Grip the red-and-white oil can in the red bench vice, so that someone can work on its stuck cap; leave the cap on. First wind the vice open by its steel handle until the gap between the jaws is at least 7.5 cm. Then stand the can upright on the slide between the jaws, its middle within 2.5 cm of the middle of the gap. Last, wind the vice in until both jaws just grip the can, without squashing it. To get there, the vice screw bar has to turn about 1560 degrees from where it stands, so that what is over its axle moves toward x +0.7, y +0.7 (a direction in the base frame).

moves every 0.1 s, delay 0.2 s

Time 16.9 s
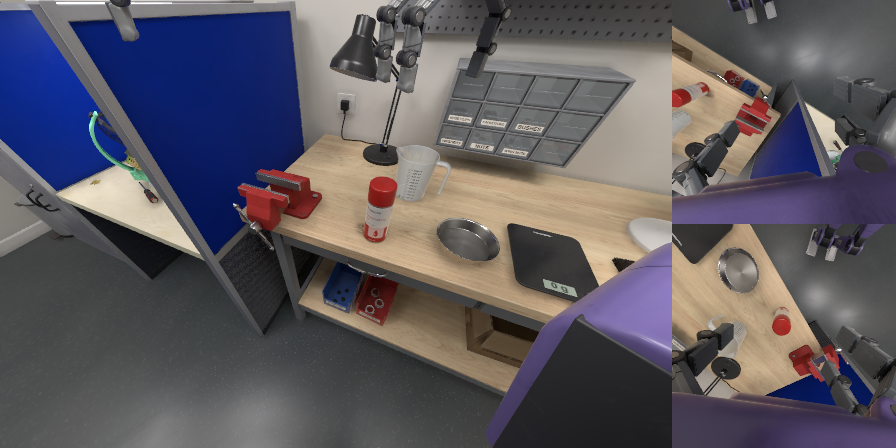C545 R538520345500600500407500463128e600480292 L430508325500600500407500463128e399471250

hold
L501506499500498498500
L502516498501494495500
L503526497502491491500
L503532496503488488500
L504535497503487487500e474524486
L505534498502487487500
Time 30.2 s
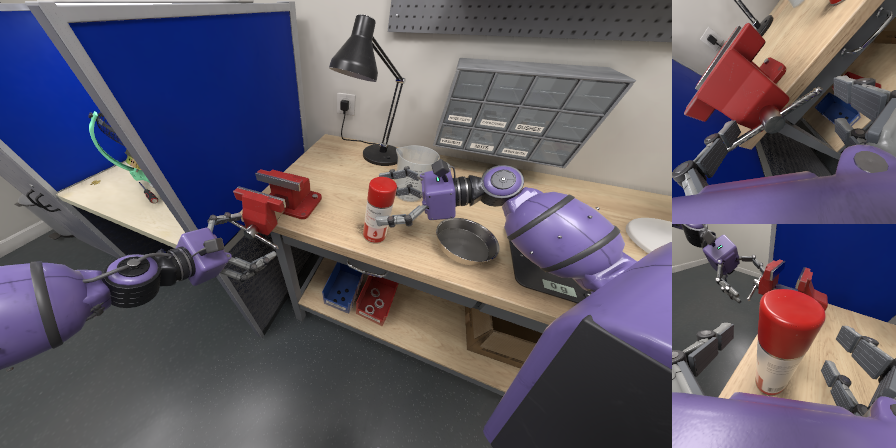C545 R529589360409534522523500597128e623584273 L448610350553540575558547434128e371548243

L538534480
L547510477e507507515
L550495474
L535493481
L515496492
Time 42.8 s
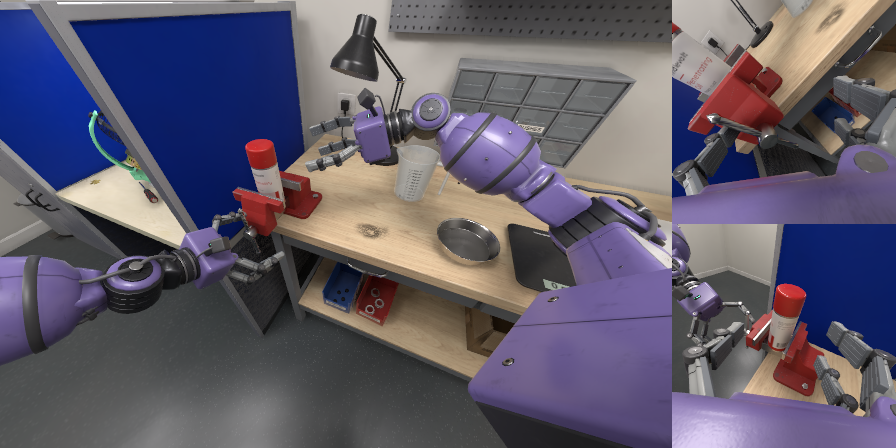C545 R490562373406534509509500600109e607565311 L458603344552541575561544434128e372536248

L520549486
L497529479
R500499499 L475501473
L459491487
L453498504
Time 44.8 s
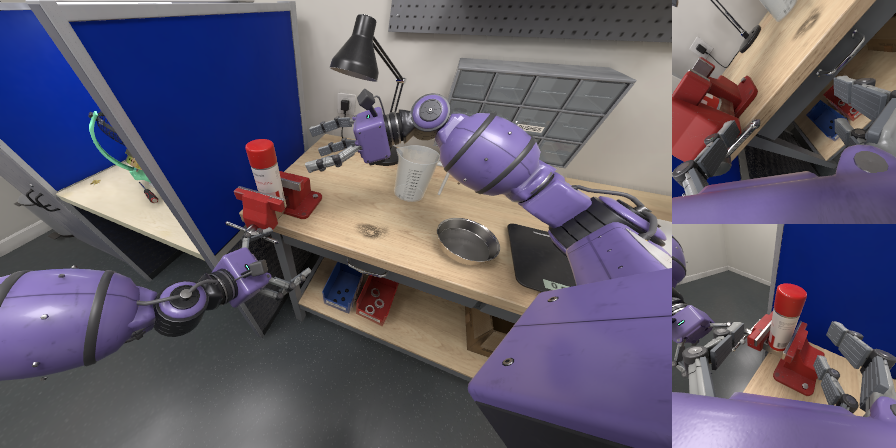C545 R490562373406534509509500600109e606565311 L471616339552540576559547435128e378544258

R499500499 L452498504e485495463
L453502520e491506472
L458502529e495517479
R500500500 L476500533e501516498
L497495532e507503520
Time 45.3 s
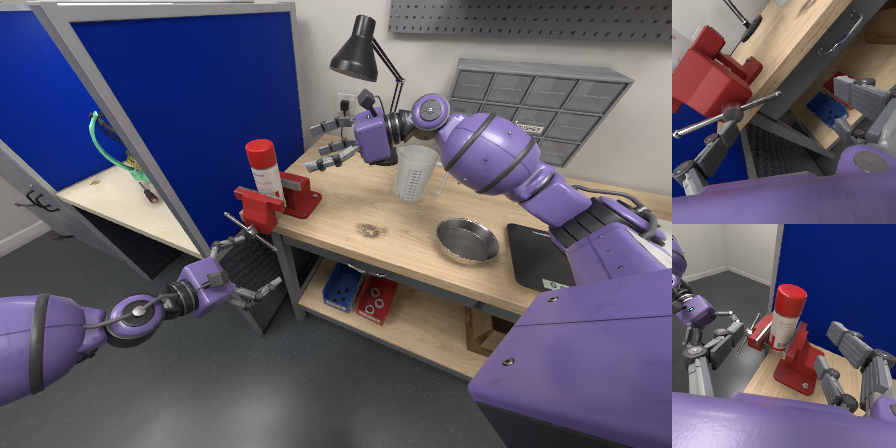C545 R490562373406534509509500600109e606565311 L451616337552540575559546434128e370544241

L514477519
L522462501
L533464488
L545472483
L545493482
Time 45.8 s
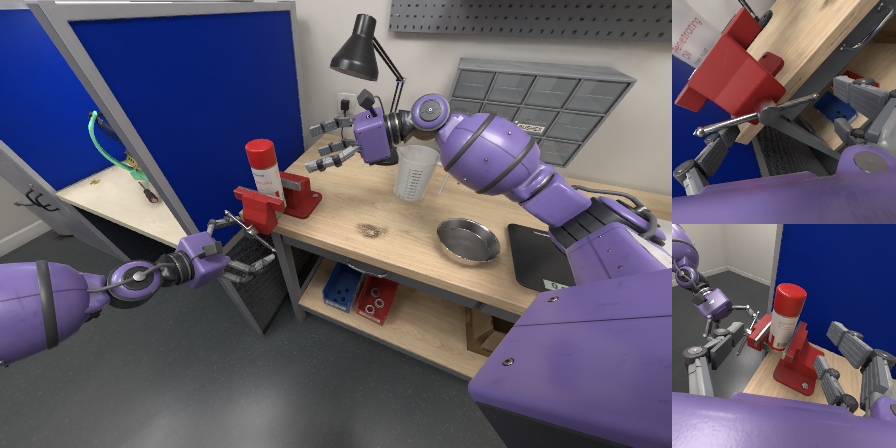C545 R490562372406534509509500600109e607565311 L449609348552541575560544434127e372538246

L538508484
L526513488
L518512490
L509507494
hold
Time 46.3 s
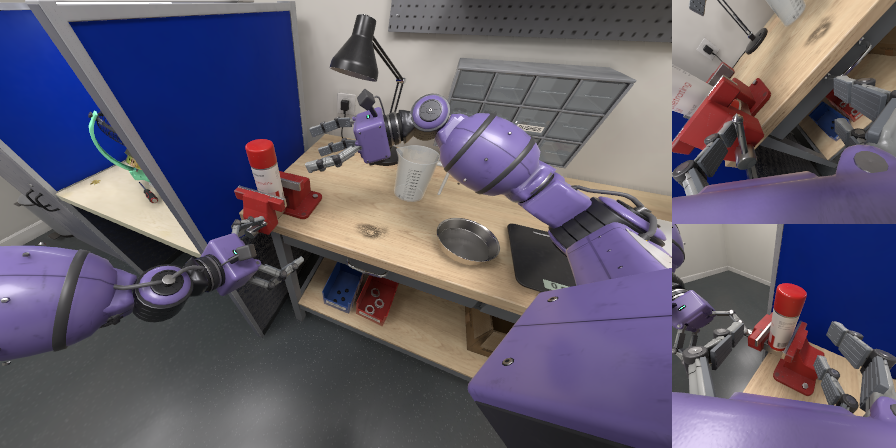C545 R490562373406534509509500600109e607565311 L468605341552540575560546434128e378530259

L501501498
hold
L501502498
L503505498
L504508497
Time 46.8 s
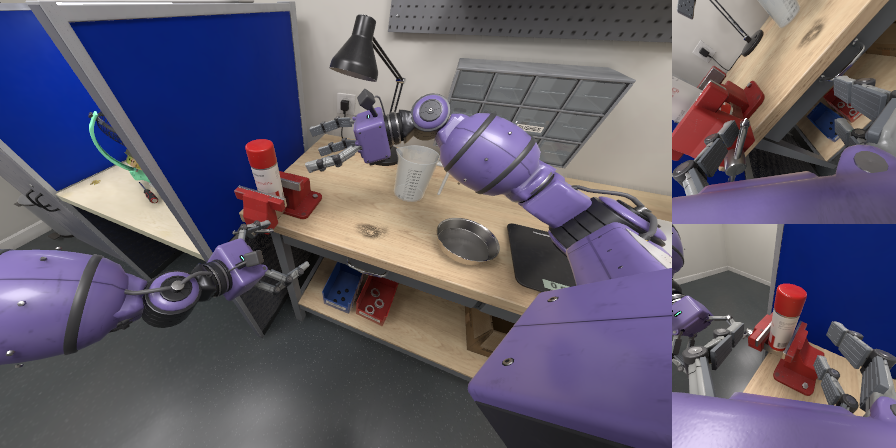C545 R490562373406534509509500600109e606565311 L470607340552540575559546434128e379532260

L504506497
L502503498
hold
hold
L502505498
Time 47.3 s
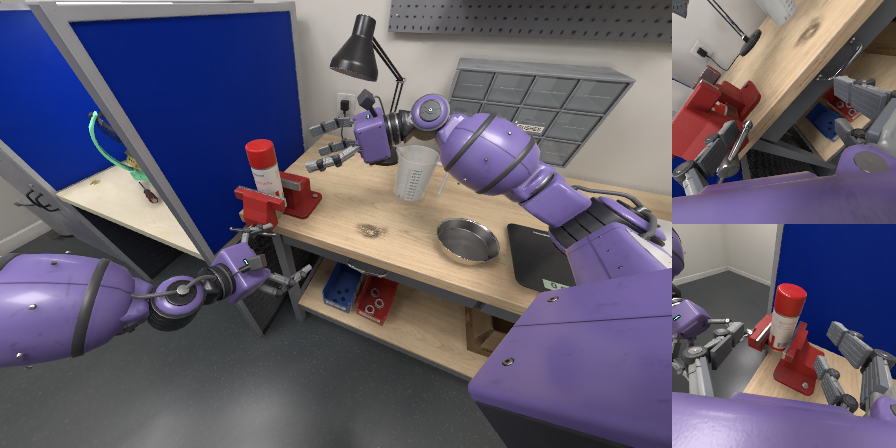C545 R490562373406534509509500600109e606565311 L471609340552540575559546434128e379534261

L503508498
L503507498
hold
hold
hold
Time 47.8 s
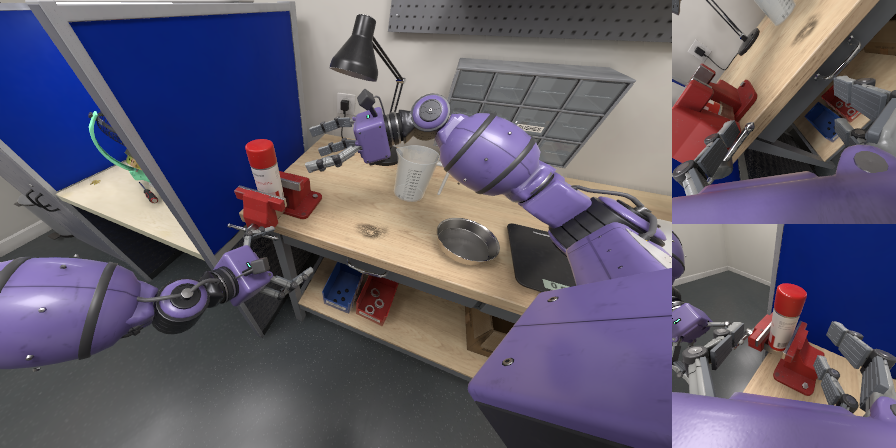C545 R490562373406534509509500600109e606565311 L472611339552541575559546434128e380535262

L501505499
L502509499
hold
L501504499
hold
hold
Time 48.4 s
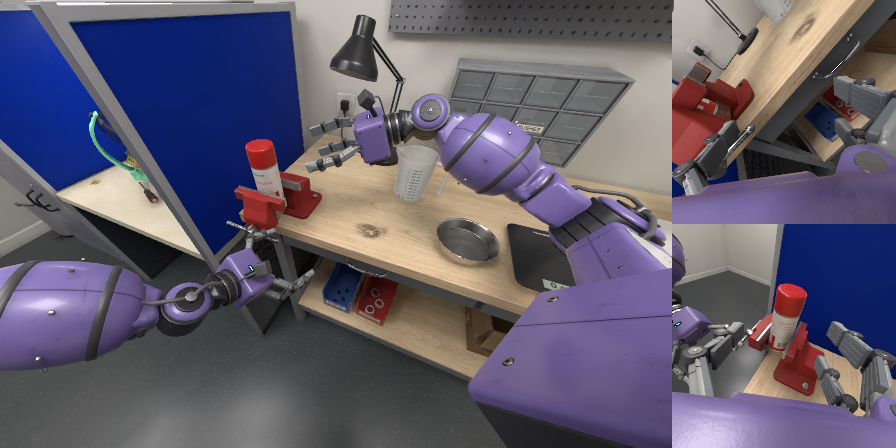C545 R490562373406534509509500600109e606565311 L473613339552540575559547434128e380537263

L494494491
L487487480
L480486468
L479490461e482490461
L481495460e484492461
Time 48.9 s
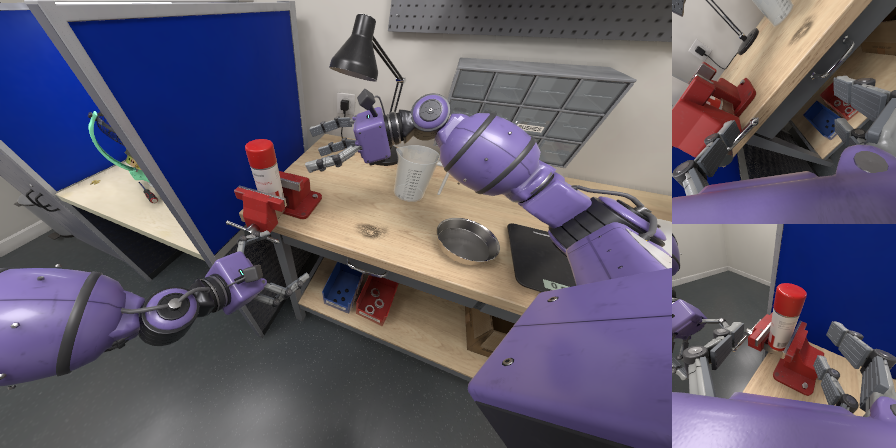C545 R490562373406534509509500600109e606565311 L469610333552541575559546434128e377535258

L483497464
L487499472
L492500481
L497500491
hold
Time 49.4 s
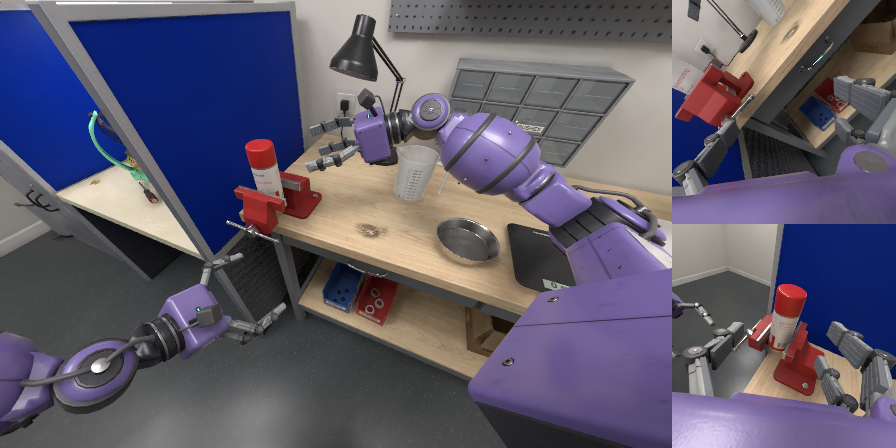C545 R490562373406534509509500600109e606565311 L460607314552541575559546434128e369531238

hold
hold
hold
hold
hold
